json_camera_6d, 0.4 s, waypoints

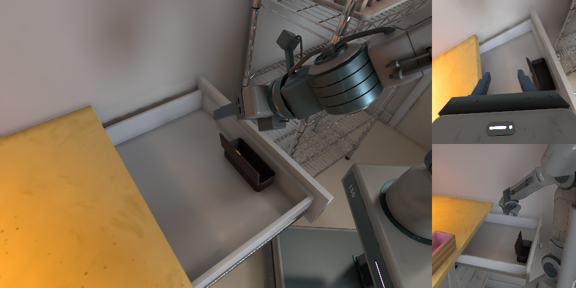R 35 -59 501, -56 9 83, 82 -9 56, 60. Camera 651, 2 -64 -77
{"arm": {"position": [0.035, -0.059, 0.501], "rotation": [-0.128, -0.991, 0.025, 0.821, -0.092, 0.563], "gripper": 0.060}}

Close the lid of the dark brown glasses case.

{"arm": {"position": [0.059, -0.002, 0.600], "rotation": [-0.474, -0.870, 0.137, 0.854, -0.417, 0.311], "gripper": 0.060}}
